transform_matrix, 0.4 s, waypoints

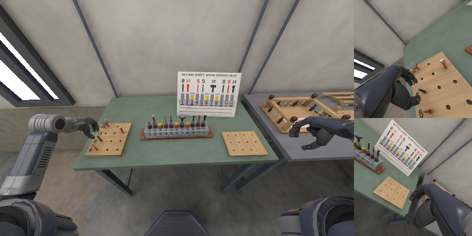R 348 -442 258, 0 1 -100, 100 0 0, 36, tips 15 21 125, 24 72 126, 7 72 125, -10 40 66, -21 40 59. L 496 441 107, 0 0 -100, -98 -19 0, 32, tips 15 -23 125, 24 -70 126, 6 -71 125, -10 -40 66, -21 -39 59. Base. Head 0 46. Camera 113 0 616, 70 0 -72, 0 -100 0
right matrix: 0.000 1.000 0.003 0.348 1.000 0.000 0.010 -0.442 0.010 0.003 -1.000 0.258; gripper: 0.036; thumb: 0.015 0.021 0.125; index: 0.024 0.072 0.126; middle: 0.007 0.072 0.125; ring: -0.010 0.040 0.066; little: -0.021 0.040 0.059
left matrix: 0.185 -0.983 0.004 0.496 -0.983 -0.185 -0.001 0.441 0.001 -0.003 -1.000 0.107; gripper: 0.032; thumb: 0.015 -0.023 0.125; index: 0.024 -0.070 0.126; middle: 0.006 -0.071 0.125; ring: -0.010 -0.040 0.066; little: -0.021 -0.039 0.059
base: 0.000 0.000 0.000
head: -0.003 0.798

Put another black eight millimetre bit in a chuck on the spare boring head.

right matrix: 0.000 1.000 0.003 0.348 1.000 0.000 0.010 -0.443 0.010 0.003 -1.000 0.257
left matrix: 0.185 -0.983 0.004 0.496 -0.983 -0.185 -0.001 0.441 0.002 -0.003 -1.000 0.082; gripper: 0.021; thumb: 0.015 -0.029 0.125; index: 0.023 -0.064 0.126; middle: 0.006 -0.066 0.125; ring: -0.010 -0.039 0.066; little: -0.022 -0.040 0.058
head: -0.014 0.806
